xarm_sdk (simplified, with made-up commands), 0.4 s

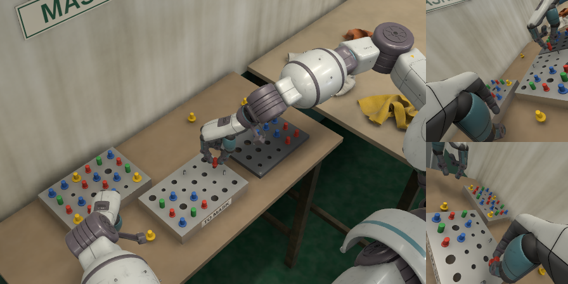R 679 216 932, 4 3 -100, 75 66 5, 0, tips 21 43 153, 24 72 155, 9 54 84. L 649 567 943, 20 -11 -97, -84 49 -23, 11, tips 21 -36 153, 23 -80 155, 9 -54 93. Base. Camera -91 840 2031, 54 -43 -72, -61 -79 1
right.set_servo_cartesian([679.0, 215.8, 932.0, 177.1, -0.1, 131.3])
right.set_gripper_position(0)
right.move_thumb(21.3, 43.1, 153.4)
right.move_index(24.1, 71.8, 155.1)
right.move_middle(8.8, 54.1, 83.9)
left.set_servo_cartesian([648.7, 566.7, 943.4, -166.6, 0.1, -120.2])
left.set_gripper_position(75)
left.move_thumb(21.2, -36.1, 153.0)
left.move_index(23.5, -79.6, 154.5)
left.move_middle(8.6, -54.4, 92.5)
base.move(0.0, 0.0, 0.0)

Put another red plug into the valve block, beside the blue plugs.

right.set_servo_cartesian([686.6, 304.4, 927.4, 176.5, 0.0, 131.3])
right.move_thumb(22.4, 49.6, 151.3)
right.move_index(25.0, 65.3, 153.2)
right.move_middle(8.8, 53.9, 84.4)
left.set_servo_cartesian([648.8, 566.6, 944.3, -166.5, 0.1, -120.2])
left.set_gripper_position(76)
left.move_thumb(21.4, -35.9, 152.9)
left.move_index(23.3, -80.0, 154.4)
left.move_middle(8.1, -53.9, 92.6)
base.move(-0.1, -0.1, 0.0)
